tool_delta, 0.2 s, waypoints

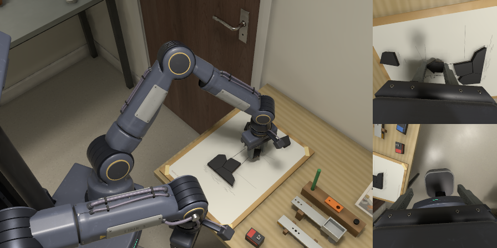R -34 920 361, 0 100 0, -38 0 -93, 110. L 186 1147 766, 0 100 0, -87 0 -49, 40. Base. Camera 1194, -4 79 61, 100 5 0

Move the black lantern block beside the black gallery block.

R500500500500500500500 L452468515501500475492 B500500500
